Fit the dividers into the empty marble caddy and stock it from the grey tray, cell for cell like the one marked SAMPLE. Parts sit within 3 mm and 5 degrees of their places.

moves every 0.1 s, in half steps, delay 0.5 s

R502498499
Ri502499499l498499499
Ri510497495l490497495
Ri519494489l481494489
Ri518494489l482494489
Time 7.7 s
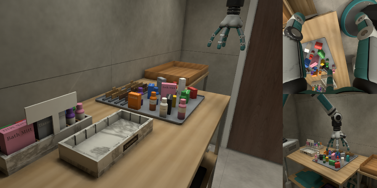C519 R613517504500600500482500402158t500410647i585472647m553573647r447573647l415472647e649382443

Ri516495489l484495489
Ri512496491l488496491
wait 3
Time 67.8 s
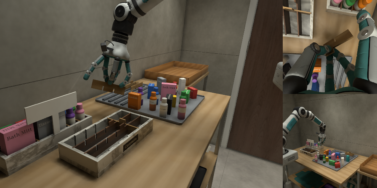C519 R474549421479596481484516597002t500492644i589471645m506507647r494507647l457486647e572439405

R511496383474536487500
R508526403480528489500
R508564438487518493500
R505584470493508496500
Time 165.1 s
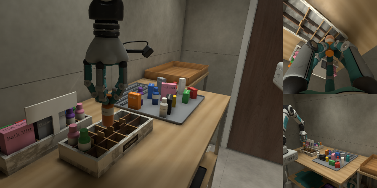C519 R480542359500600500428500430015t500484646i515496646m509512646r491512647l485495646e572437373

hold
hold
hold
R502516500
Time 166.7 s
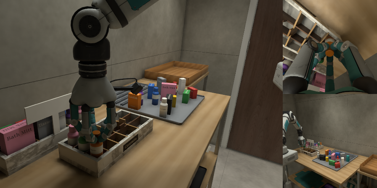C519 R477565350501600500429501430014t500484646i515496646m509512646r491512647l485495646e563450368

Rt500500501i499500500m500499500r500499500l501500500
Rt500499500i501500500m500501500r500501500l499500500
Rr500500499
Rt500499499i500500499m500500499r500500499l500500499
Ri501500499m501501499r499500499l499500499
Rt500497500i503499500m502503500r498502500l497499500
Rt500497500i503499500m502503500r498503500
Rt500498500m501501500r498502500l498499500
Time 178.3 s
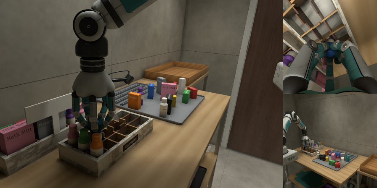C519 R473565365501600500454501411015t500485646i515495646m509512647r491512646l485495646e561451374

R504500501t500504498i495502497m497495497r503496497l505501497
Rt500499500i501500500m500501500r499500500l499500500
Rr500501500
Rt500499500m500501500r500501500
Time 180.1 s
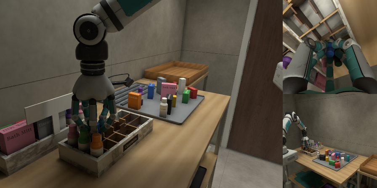C519 R473565365501600500454501411026t500479646i520494647m512517647r488517647l480494647e561451374

R530470551500498500500
R548480580500494500500l499500500
R561490600500492500500
R566496612500490500500
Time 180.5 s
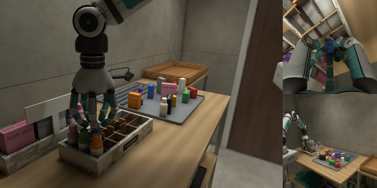C519 R473558365501600500454500411039t500472646i526492647m516522647r484522647l474491647e563447375

R568498614500490500500
R568496614500490500500
R568496614500490500500
R568496614500490498500
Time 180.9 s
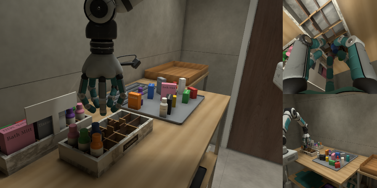C519 R481553378500600500456500410042t500471646i527491647m517523647r483523647l473491647e570438382

R568498614500490498500
R566498612502488500500
R566496614502488500500
R568496614502490500500
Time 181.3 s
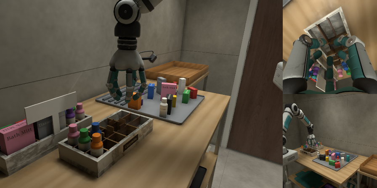C519 R495553403500600499463499407042t500471646i527491647m517523647r483523647l472491647e578430393

R568496614500490500500
R568498614500490498500
R568498612502490499500
R565498609502490500500
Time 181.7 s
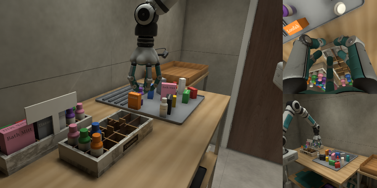C519 R509553428500600500472499404042t500471646i527491647m517523647r483523647l472491647e586426403

R561498602502492500500
R552506586500494500500
R540516568500496500500
R526526542502498499500
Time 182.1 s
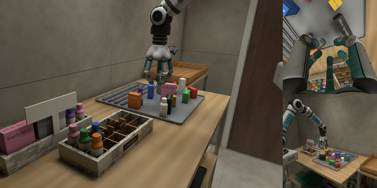C519 R524552453500600499479499402042t500471646i527491647m517523647r483523647l472491647e592426413

R513528520502498499500
R505518505
hold
hold
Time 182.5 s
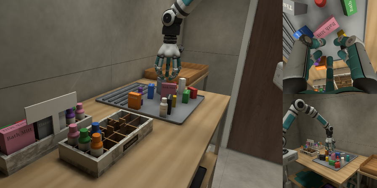C519 R536553474499600499485499401042t500471646i527491647m517523647r483523647l472491647e595428422

hold
hold
hold
hold
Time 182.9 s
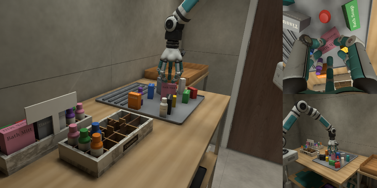C519 R538559478500600500486500401042t500471646i527491647m517523647r483523647l472491647e594430424

R500498498
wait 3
Rt500498500i497501500l503501500
Ri493503497
Rt500499500i493503497l503501500
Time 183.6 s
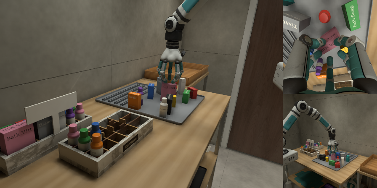C519 R538558478500600500486500401042t500471646i527491647m517523647r483523647l472491647e594430424

Ri493503497l503501500
Ri493502496l503501500
Ri493502496l503501500
Ri493502496l503501500
Ri493502496l503501500
Ri494502496l503501500
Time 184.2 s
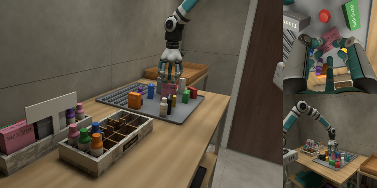C519 R538558478500600500486500401043t500469646i521493644m517523647r483523647l475492647e594430424

Ri494502496l503501500
Ri494502495l503501500
Ri494502495l503501500
Ri494502495l503501500
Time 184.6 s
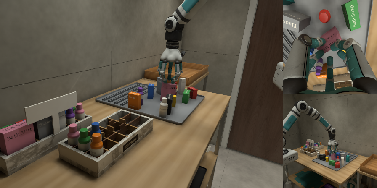C519 R538558478500600500486500401043t500469646i513496640m517523647r483523647l479493647e594430424

Ri494502495l507502496
Ri494502495l507502496
Ri495502495l507502496
Ri495502495l507502496
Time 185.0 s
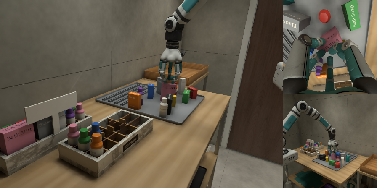C519 R538558478500600500486500401043t500469646i506498635m517523647r483523647l482494647e594430424

Ri495502494l507502495
Ri495501494l507503495
Ri495501494l506503495
Ri495501494l506503495
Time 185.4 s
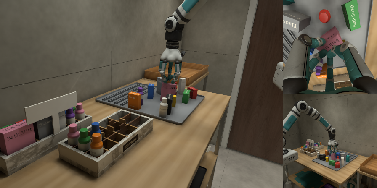C519 R538558478500600500486500401043t500469646i499500629m517523647r483523647l489496644e594430424

Ri496501494l506502495
Ri496501494l506502495
Ri496501494l506502495
Ri496501494l506502495
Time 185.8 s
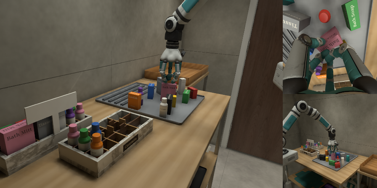C519 R538558478500600500486500401043t500470646i493503622m517523647r483523647l495498639e594430424

Ri496501494l506502495
Ri497501493l506502494
Ri497501493l505502494
Ri497501493l505502494
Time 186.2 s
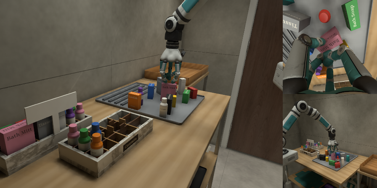C519 R538558478500600500486500401043t500470646i488504614m517523647r483523647l502500634e594430424

Ri497500493l505501494
Ri497500493l505501494
R502512500i498500494l505501494
R502528499l505502494
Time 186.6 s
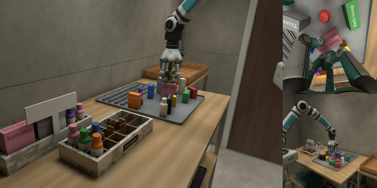C519 R538558478500600500486500401043t500470646i484506606m517523647r483523647l507502630e594430424

R502534499i500500497l505502494
R502528499l505502494
R502516499l504501494
hold
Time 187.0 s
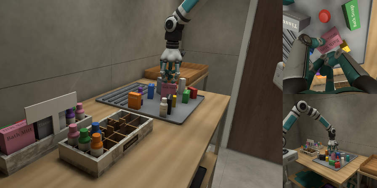C519 R538559478500600500486500401043t500470646i480506597m517523647r483523647l510503625e594430424

hold
Rl504501495
Rt500506500m498497500r502497500
hold
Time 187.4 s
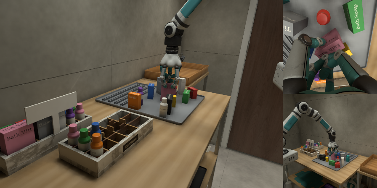C519 R538565478500600500486500401043t500470646i480507593m517523647r483523647l513505621e592433426

hold
Rm498497500r502497500
Rm498497500r502497500
Rm498497500
Rm498497500r502497500
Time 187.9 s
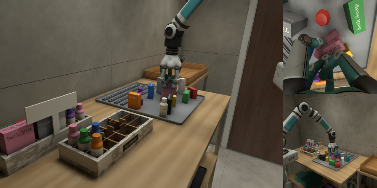C519 R538566478500600500486500401039t500473646i480507593m516522647r484522647l513505620e592433426

Rm498497500r502497500
Rt500501500m498497500r502497500
Rt500503500m498497500r502497500
Rt500505499m497497500r502497500
